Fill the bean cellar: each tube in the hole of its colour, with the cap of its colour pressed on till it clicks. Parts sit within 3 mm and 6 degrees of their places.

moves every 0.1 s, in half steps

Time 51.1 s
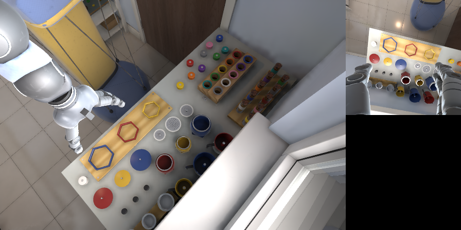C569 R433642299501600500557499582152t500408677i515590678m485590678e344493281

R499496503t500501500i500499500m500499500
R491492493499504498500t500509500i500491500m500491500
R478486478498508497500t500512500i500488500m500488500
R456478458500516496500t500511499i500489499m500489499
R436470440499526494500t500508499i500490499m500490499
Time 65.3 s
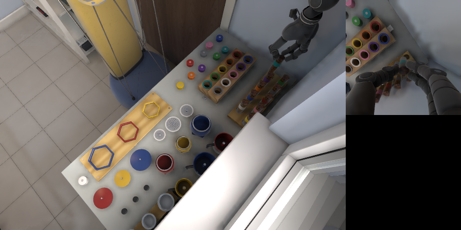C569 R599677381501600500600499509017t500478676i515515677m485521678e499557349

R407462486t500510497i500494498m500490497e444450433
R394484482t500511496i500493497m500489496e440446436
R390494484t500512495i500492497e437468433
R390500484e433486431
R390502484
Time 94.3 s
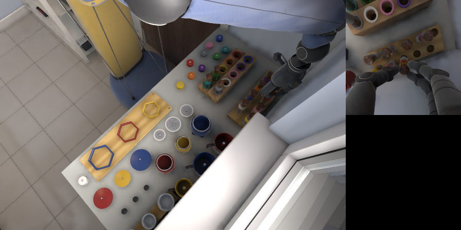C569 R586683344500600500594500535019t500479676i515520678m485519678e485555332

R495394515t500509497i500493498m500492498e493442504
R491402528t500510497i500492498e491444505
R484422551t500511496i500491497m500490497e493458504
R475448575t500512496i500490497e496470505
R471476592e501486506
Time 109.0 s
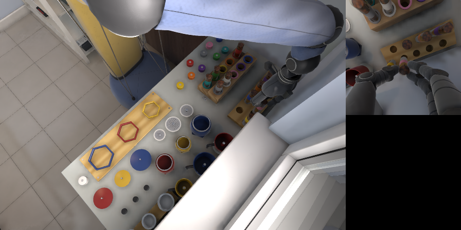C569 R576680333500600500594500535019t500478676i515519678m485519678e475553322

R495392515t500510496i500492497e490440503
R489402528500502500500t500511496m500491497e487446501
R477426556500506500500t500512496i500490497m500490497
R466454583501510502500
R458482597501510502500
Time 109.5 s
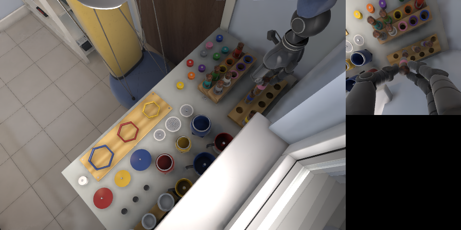C569 R570660347501600500596499530018t500478676i515519678m485519678e469538321

R457502603501510502500i500490496e502506499
R458518602501510502500e509514504
R459530599501510502500e515526505
R461546591501510502500e515538502
R466554579500508500500e519542505
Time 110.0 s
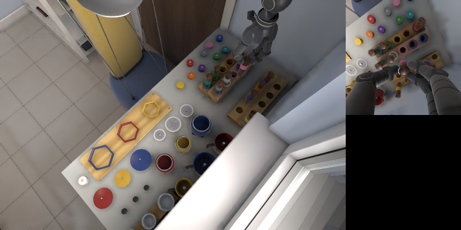C569 R559669373500600499598500520018t500478676i515519678m485519678e471542321

R476554554500506500500e516540504
R490546529
R497526511
hold
hold
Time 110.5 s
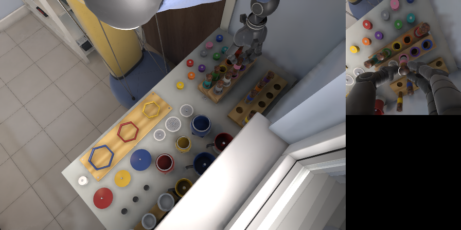C569 R556677378500600499598500518018t500478676i515519678m485519678e474549322

hold
R499496503
hold
R499508503
R499528503
R500540504
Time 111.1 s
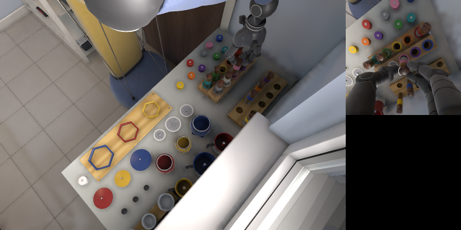C569 R556680378500600500598500519018t500478676i515519678m485519678e474551322

R500538504
R498528504
R498516504
R498506504
hold
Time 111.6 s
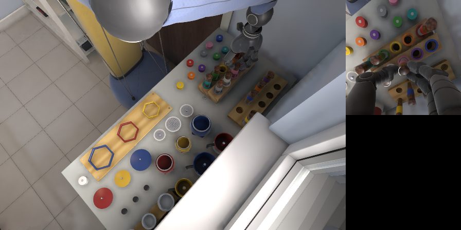C569 R556687379500600500598500518018t500478676i515519678m485519678e475556322

R499498503
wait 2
Rt500506498i500495499m500495499
R499498503500498500500t500500501i500499500m500499500
Rt500498500i500501500m500501500
Rt500497500i500503500m500503500
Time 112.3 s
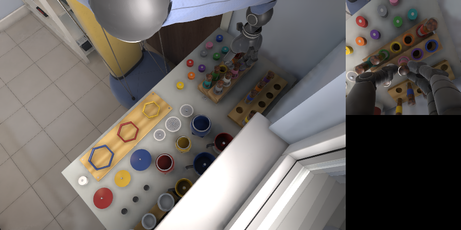C569 R556687379500600500598500519021t500476677i515520678m485520678e475556322

Rt500497499i500504499m500504499
R499496503t500494500i500508500m500508500
R499478503500502500500t500496500i500506500e497486499
R501454502e496472500
R502432499e489460497
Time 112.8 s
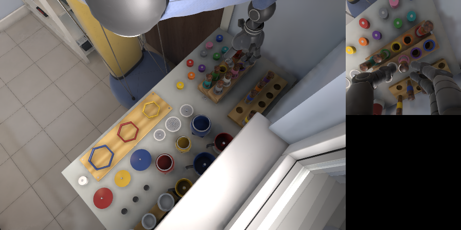C569 R556681378500600500598500519034t500471677i515527678m485528678e474553322

R503424489e486458497
R508438458501496502500e477462488
R512460427501492502500
R516480406500492500500
R518494398500492500500
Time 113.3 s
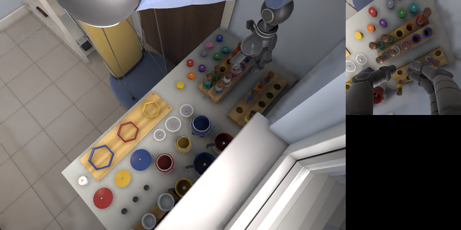C569 R559669360500600500597500524035t500471677i515528678m485528678e468544318

R516504399500490500500e486504488
R516510402498490501500e490504492
R517516404497492499500e496514493
R516528406499492498500e499522494
R515542412499492498500
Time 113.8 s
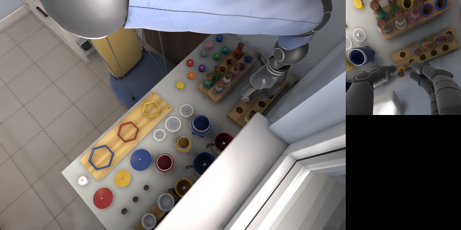C569 R564675333500600501595500532035t500471677i515528678m485528678e464545315

R512550423499494498500
R510548450497496499500
R504542476
R502522496497498499500
hold
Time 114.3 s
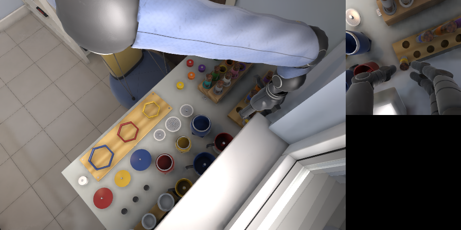C569 R566686322499600500594500535035t500471677i515528678m485528678e466554315

hold
hold
R498518501t500504500i500496500m500495500
R499536498t500505500i500495500
R500532500t500505500m500495500
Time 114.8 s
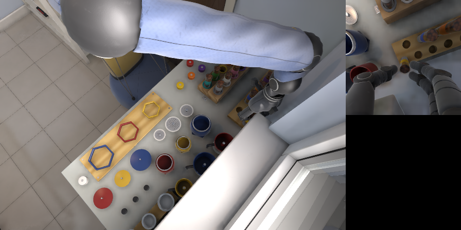C569 R565691322500600500594500535027t500475677i515524678m485524678e467556315

R499516503t500505500i500495500m500495500e507514503
R498506504t500505500i500495500m500495500e504506502
Rt500505500i500495500m500494500
Rt500502499i500499499m500498499
Rt500507497i500495498m500494498
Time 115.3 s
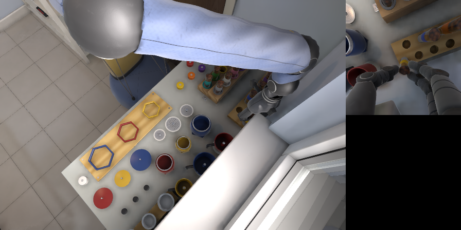C569 R565693322500600500594500535020t500478677i515521678m485521679e467557315

Rt500512495i500492497m500491496
R501494502t500513495i500490497m500489496
R499476503t500513495
R499456505
R497430511
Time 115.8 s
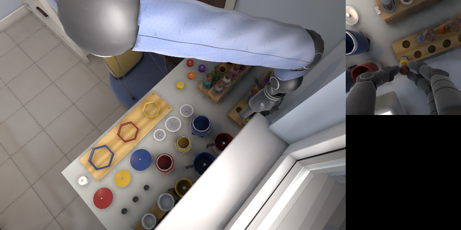C569 R565687322500600500594500535018t500479676i515520678m485520678e466555315

R494412517500502500500e488450500
R489410539500504500500e489448502
R483420561500504500500e486456499
R478436576500506500500e491468501
R476448584501506502500e495474503
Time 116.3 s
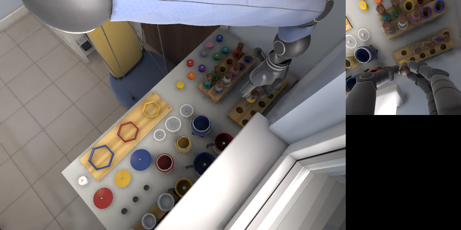C569 R561666337501600499595499531018t500479676i515520678m485520678e461541314

R475456590501506502500e501480506
R472464594501506502500e504486507
R472472596501508502500e507490508
R473476598501508502500e511494510
R471482599501506502500e517498513
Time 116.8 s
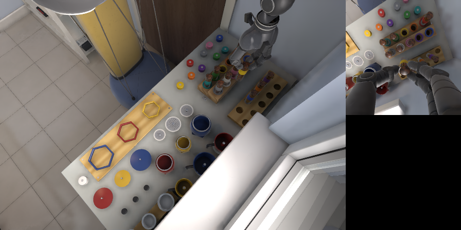C569 R554658359501600499597500525018t500479676i515520678m485520678e461535316

R471488599501506502500e518494515
R471494599501508502500e526472528
R473506598501508502500e530478531
R477532582500506500500e530514519
R483564561e531546509
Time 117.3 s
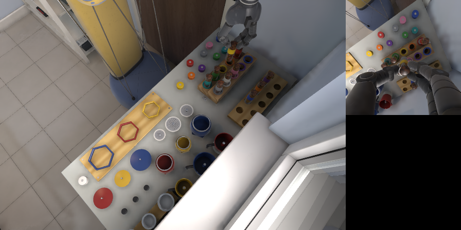C569 R546662387500600499598500519018t500480676i515520678m485520678e469532323

R492582533503502501500e527560502
R497588511e519564496
R499572503
R498548504
R498522504
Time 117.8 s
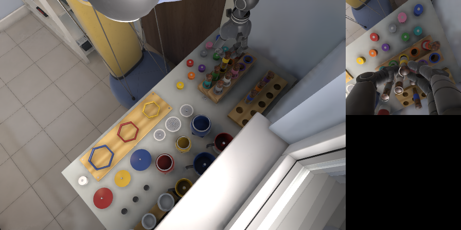C569 R545681389500600500598500518018t500480676i515520678m485520678e474546323

hold
hold
R501518502
R500538500
R498544501e507530500
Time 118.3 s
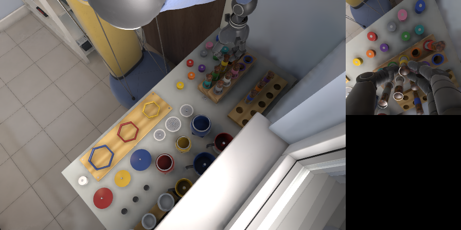C569 R545687389500600500598500518018t500480676i515520678m485520678e475550323

R499534503
R499522505
R499510505
R500502504
hold
hold
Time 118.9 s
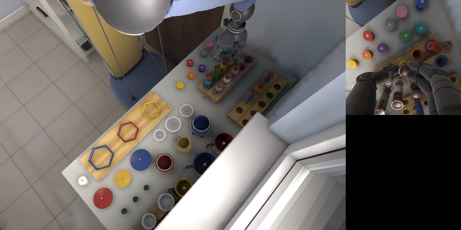C569 R545692389500600500598500518018t500480676i515520678m485520678e476554324

Rt500506498i500495498m500494498
R499498503500498500500t500499500i500499500m500499500
Rt500499500i500502500m500502500
Rt500498500i500503500m500503500
Rt500497500i500504500m500504500
R499496503t500494500i500506500m500506500
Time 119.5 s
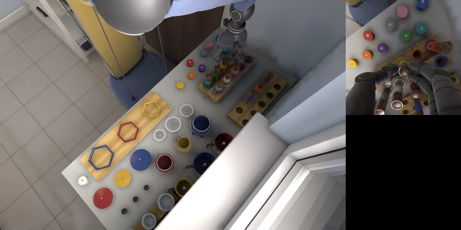C569 R545692389500600500598500519024t500476676i515523678m485523678e476554324

R499478503
R501454502t500496500
R503432501e491458501
R506424499500494500500e490448503
R515442491500480500500
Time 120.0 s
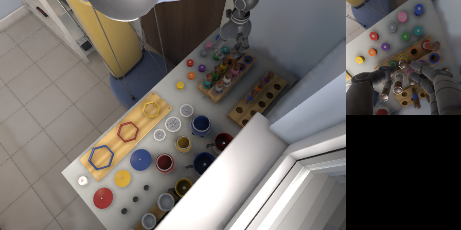C569 R546679389500600500598500521035t500471676i515528678m485528678e474544323

R522468482498470501500
R529484478498464501500
R531488477500462500500
R529490478500464500500e506486510
R528490481500464500500e507482512
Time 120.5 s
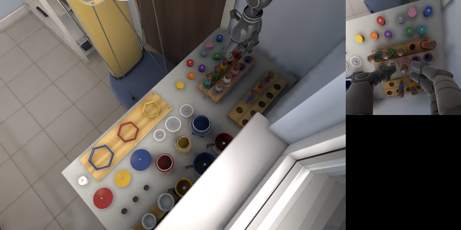C569 R553674382500600500586500551035t500471676i515528678m485528678e474538326

R528492481500464500500
R527492479500464500500
R529494478500462500500
R529496478500462500500
R527498479499464498500e512490516
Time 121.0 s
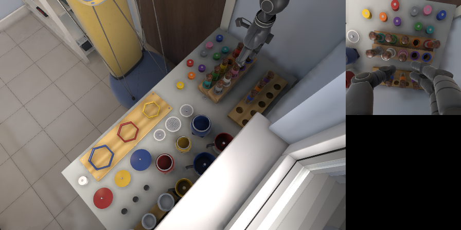C569 R561673376500600501562500579035t500471676i515528678m485528678e477535329

R528498481499464498500
R527498479500464500500
R529498478500464500500
R529502478500464500500
R529504478499464498500
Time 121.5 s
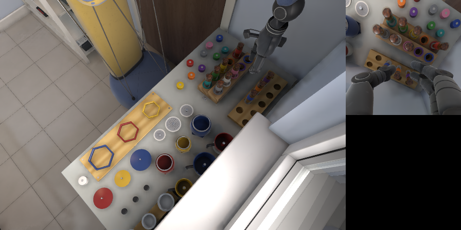C569 R569673369500600501531499595035t500471676i515528678m485528678e480532333

R527506479499464498500e521496523
R528508481499464498500e522502522
R528512481498462501500e520530509
R527516479500462500500e515538502
R529524478499464498500e517538506
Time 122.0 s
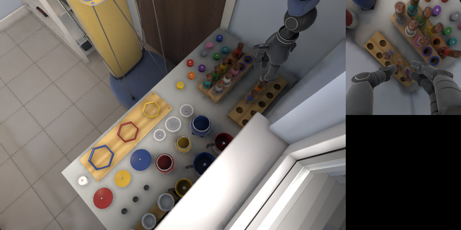C569 R577677363499600501495499600035t500471676i515528678m485528678e485535337

R529528478499466498500e518548503
R521536488500472500500e519552505
R514536492499482498500
R505522497499492498500
hold
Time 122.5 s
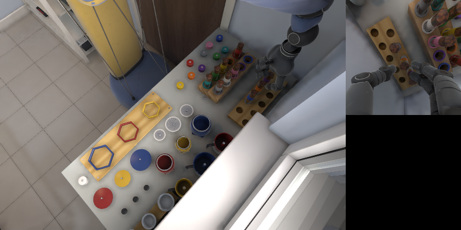C569 R583686358500600501474499596035t500471676i515528678m485528678e488544338

hold
hold
R502518503t500503500i500496500m500495500
R507538503498500501500t500504500i500495500e515548505
R505534504t500504500m500495500e509548499
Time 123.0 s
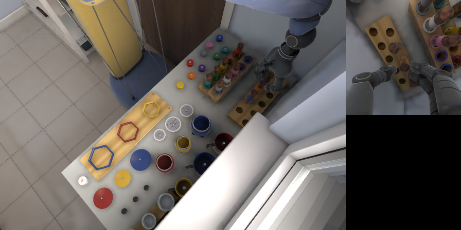C569 R583690358500600500474500596029t500473676i515525678m485525678e489548338

R501518502t500504500i500495500m500494500e501534495
Rt500504500i500495500m500495500e500522496
Rt500504500i500495500m500494500
Rt500499500i500499500m500494500
R500498504t500502499i500498499m500497499
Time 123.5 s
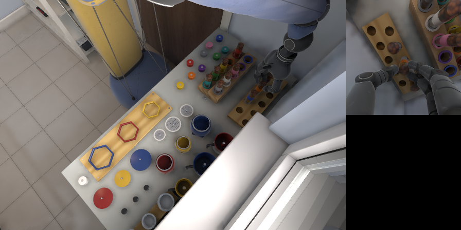C569 R583692358500600500474500596021t500476677i515520678m485518679e489552337

Rt500508497i500494498m500495497
R499494503t500511496i500493497m500495497
R499476503t500510497i500494498
R498452504i500493498m500494498
R492428514
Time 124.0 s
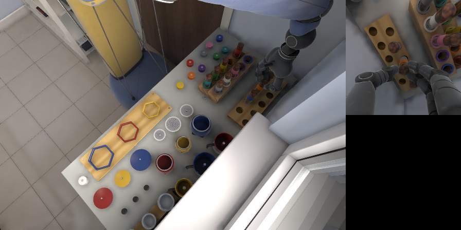C569 R583688358500600500474500596018t500478676i515519678m485518678e488549336

R483416529t500509497m500493498
R465432554t500510497e483454494
R450458576t500511496i500491497m500491497e485466495
R441482589t500512495i500490496e490482495
R441496592m500490496
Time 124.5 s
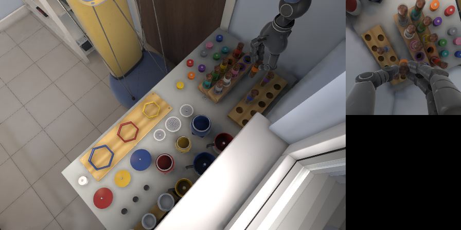C569 R572673374501600500474501596018t500478676i515519678m485518678e483537334

R441500592t500512496i500489497
R441502592
R444508585e509508507
R453518573500498500500e512512509
R471532545e513524506
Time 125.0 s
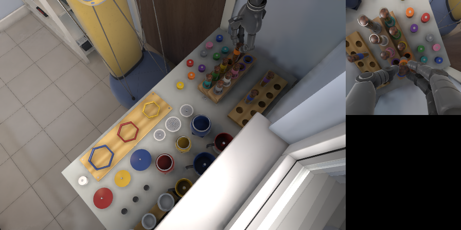C569 R557676397501600499473501596017t500478676i515519678m485518678e484538335

R490540518e510532501
R498526501
R500506500
hold
hold
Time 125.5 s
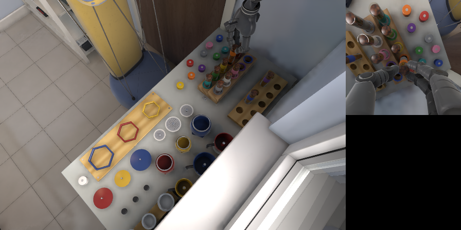C569 R556682399500600500473501596017t500478676i515519678m485518678e485542335

hold
R500518504
R500536504
R499542503
R499536503
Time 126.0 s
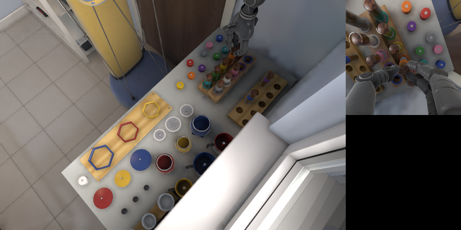C569 R556687399500600500473500596017t500478676i515519678m485517678e487547336

R499524503
R500510504
R500502504
hold
hold
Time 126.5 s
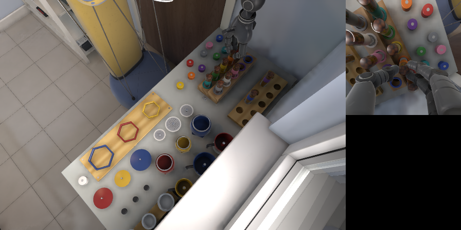C569 R556692399500600499473501596017t500478676i515519678m485517678e488550336

R501498502500502500500t500506498i500494498m500495499
Rt500501500i500499500m500499500
Rt500499500i500502500m500501500
Rt500498500i500503500m500503500
Rt500496500i500504500m500504500
R499496503t500493500i500508500m500509500
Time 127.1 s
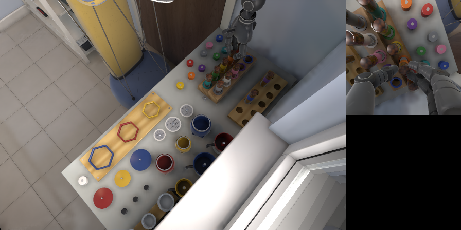C569 R556692399500600500474500597024t500475676i515522678m485521678e487550336

R499480503e497486499
R498462501t500498500i500504500e491472496
R500442500e488464496
R503432493501502502500e484460493
R513442467501512502500
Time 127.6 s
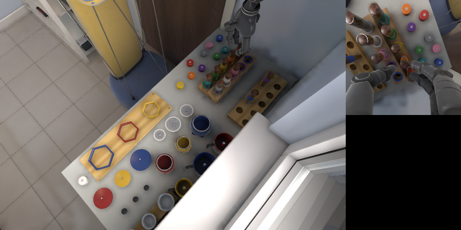C569 R556680398500600500475500597035t500471676i515528678m485528678e485541335

R520464437500522500500
R526480419500528500500
R528492411500532500500
R529500413500532500500e483514480
R529504413497532499500
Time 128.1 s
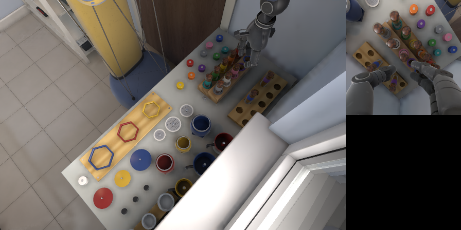C569 R563676376500600501501499600035t500471676i515528678m485528678e478541328

R529508413497530499500
R529514413500530500500
R527522416499530498500
R525530425497528499500e505534497
R519532449497518499500
